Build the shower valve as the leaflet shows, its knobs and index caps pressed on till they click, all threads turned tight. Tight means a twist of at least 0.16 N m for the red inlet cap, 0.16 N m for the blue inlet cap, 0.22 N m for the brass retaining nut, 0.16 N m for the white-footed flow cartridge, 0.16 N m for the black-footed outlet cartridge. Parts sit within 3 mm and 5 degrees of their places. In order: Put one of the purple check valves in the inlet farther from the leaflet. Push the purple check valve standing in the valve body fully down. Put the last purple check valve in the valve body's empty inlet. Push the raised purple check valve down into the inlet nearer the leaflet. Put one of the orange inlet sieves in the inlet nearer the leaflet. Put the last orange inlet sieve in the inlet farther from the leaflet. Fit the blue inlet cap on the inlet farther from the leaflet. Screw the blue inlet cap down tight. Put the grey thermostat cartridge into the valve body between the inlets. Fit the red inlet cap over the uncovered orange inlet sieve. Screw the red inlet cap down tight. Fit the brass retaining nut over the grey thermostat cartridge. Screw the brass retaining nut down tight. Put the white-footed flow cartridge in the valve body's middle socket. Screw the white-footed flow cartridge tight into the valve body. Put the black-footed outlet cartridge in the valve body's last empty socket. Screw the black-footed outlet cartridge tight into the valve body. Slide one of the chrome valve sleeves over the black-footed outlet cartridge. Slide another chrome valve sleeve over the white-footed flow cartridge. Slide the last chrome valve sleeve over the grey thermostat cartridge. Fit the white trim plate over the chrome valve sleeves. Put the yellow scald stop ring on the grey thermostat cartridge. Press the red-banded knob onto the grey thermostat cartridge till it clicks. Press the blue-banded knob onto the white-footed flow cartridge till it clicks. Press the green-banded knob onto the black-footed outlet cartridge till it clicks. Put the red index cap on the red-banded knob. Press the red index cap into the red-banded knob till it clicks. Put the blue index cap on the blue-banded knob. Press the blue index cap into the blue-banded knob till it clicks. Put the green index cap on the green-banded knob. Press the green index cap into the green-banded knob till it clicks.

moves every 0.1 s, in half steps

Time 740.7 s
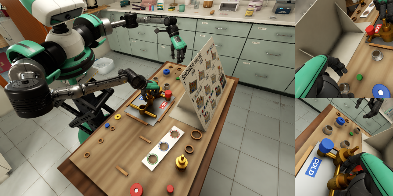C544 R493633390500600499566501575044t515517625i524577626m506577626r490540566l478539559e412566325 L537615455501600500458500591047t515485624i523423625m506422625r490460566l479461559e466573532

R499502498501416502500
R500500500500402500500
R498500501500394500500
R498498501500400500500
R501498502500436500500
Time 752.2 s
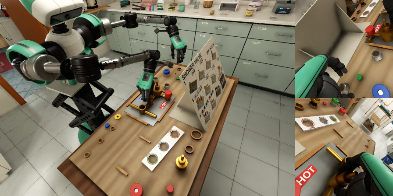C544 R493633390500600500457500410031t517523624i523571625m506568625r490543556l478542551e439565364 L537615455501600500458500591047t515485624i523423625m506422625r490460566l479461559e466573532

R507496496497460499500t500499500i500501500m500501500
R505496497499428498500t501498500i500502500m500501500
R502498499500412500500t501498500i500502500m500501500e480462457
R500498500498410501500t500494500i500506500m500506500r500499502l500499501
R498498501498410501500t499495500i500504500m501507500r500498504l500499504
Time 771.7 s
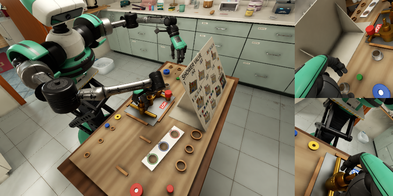C544 R483632375500600500431500572050t515514624i523579625m506579626r490540566l478539560e425573337 L538615456500600500458500591047t515485624i523423625m506422625r490460566l479461559e466573532

hold
hold
hold
Rt500502500i500498500m500497500
Rt500505500i500495500m500495500
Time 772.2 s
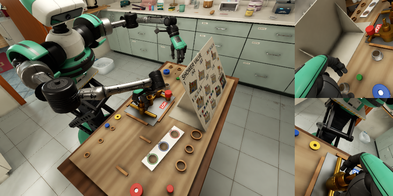C544 R483632375501600499431501572049t515515624i523578625m506579626r490540566l478539560e425573337 L537615455500600500458500591047t515485624i523423625m506422625r490460566l479461559e466573532

Rm500495500
R500500500500508500500t500505500i500495500m500495500
R500500500500542500500t500501500i500495500m500495500e477494474
R500500500500578500500t500499500i501500500m500495500
R499500498502596499500t501503500i500499500m500498500e431494437
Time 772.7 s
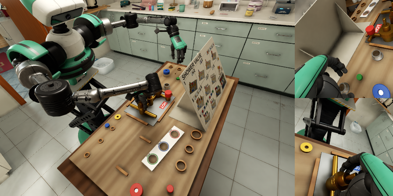C544 R483633375500600498454502589040t514517624i524573626m506572626r490540566l478539560e420572332 L538615455500600500458500591047t515485624i523423625m506422625r490460566l479461559e466573532

R498500496502600499500t502511498i499496499m500496498r500500498l500500498
R499498498502602499500t502519496i499492498m500493497r500500497l501500497
R498498501502602499500t502519496i499490498m499491497e420480451
R498498501502600499500t502519496i499490498m499489497r500500497l501501497
R498498501502598499500r500500497e444460475
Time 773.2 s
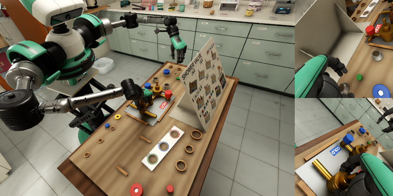C544 R483633375500600499543501590036t514520624i524572625m506572625r490540563l479539556e401568319 L537615455500600500458500591047t515485624i523423625m506422625r490460566l479461559e466573532

R498498501501588497500m500490497l501501498
R498498501501576497500r500500497l500500498e478456496
R498498501502572499500e488472499
R499498503500574500500r500501497l500500498e494506497
R499498503500576500500e504532498
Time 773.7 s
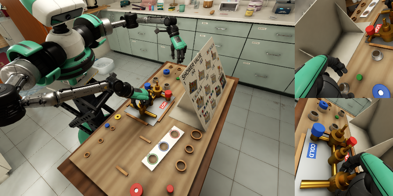C544 R483633375500600500592500539036t513520624i524572625m506572625r490540559l479540553e395562317 L538615455500600500458500591047t515485624i523423625m506422625r490460566l479461559e466573532

R499498503499582498500
R499498503499592498500t504519496r500501498l500501499
R501498502499600498500
R501496502500602500500e571502537
R501496502500602500500r499501499l500501499
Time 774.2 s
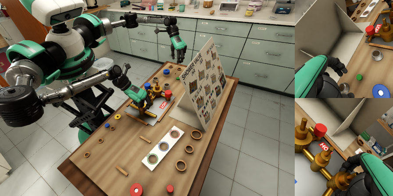C544 R483633375500600501591500457036t514520624i524572625m506572625r490542556l478541551e406566321 L537615455501600500458500591047t515485624i523423625m506422625r490460566l479461559e466573532

R501498502499602498500e582498559
R501496502497602499500e578496563
R501496502498602501500
R501498502498602501500e566492570
R501498502498602501500e556456572
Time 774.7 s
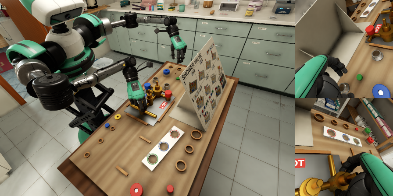C544 R483633375501600501529501404036t514520624i524572625m506572625r490542556l478542551e424566337 L537615455501600500458500591047t515485624i523423625m506422625r490460566l479461559e466573532

R501496502498584501500e542452564
R501496502498546501500
hold
Rt505518496r500501500
hold
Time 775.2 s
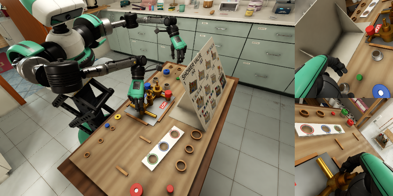C544 R483633375501600500481500402036t514520624i524572625m506572626r490543556l478542551e430560345 L537615455501600500458500591047t515485624i523423625m506422625r490460566l479461559e466573532

Rt502510498i499495499m500494498
R503496501500498500500t499501500i500499500m500499500r500499500e500486504
R503496501500480500500t499499500i500501500m500501500e494470501
R501496502500442500500t500499500i500501500m500502500e481464485
R500498500500412500500t500498500i500502500m500502500
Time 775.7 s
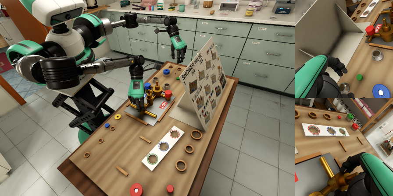C544 R483632375501600500500500400040t514519624i524574625m506575626r490542556l478542551e428555344 L538615455501600500458500591047t515485624i523423625m506422625r490460566l479461559e466573532

R498500501498400501500t500497500i500503500m500502500
R500498500498400501500t500495500i500505500m500505500r500499502l500499501
R498498501500400500500t501496500r500499506l501498505
R497500499500400500500t501498500r500499505l500499504e426492437
R497500499500400500500l500500504
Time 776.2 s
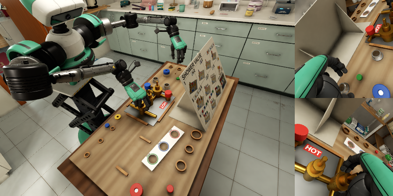C544 R483632375500600500580500440050t515514624i524579625m506580626r490541561l478540554e413552329 L537615455500600500458500591047t515485624i523423625m506422625r490460566l479461559e466573532

R499498498500400500500r500500502l501499504e425500451
R499500498500398500500r500500502l501499504
R500500500500406500500m501499499r500500502
R501500497502420499500r500500502e466494486
R501498497503432501500r500500502l500500501
